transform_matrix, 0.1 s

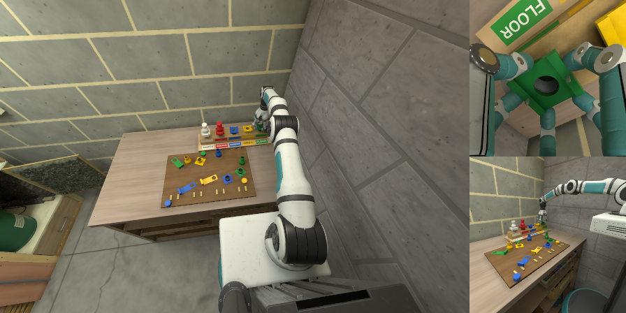R 796 -104 112, -1 0 -100, 100 3 -1, 55, tips 0 -36 147, 35 -12 146, 21 29 146, -21 29 146, -33 -11 146. Base. Head -7 54. Camera 17 177 876, 58 -7 -81, -12 -99 0
matrix: -0.029 1.000 -0.013 0.796 1.000 0.029 -0.001 -0.104 0.000 -0.013 -1.000 0.112; gripper: 0.055; thumb: 0.000 -0.036 0.147; index: 0.035 -0.012 0.146; middle: 0.021 0.029 0.146; ring: -0.021 0.029 0.146; little: -0.033 -0.011 0.146
base: 0.000 0.000 0.000
head: -0.120 0.948

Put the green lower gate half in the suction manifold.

matrix: -0.028 1.000 -0.013 0.796 1.000 0.028 -0.001 -0.104 0.000 -0.013 -1.000 0.110; gripper: 0.040; thumb: 0.000 -0.018 0.140; index: 0.016 -0.009 0.139; middle: 0.015 0.015 0.141; ring: -0.015 0.013 0.140; little: -0.013 -0.007 0.138
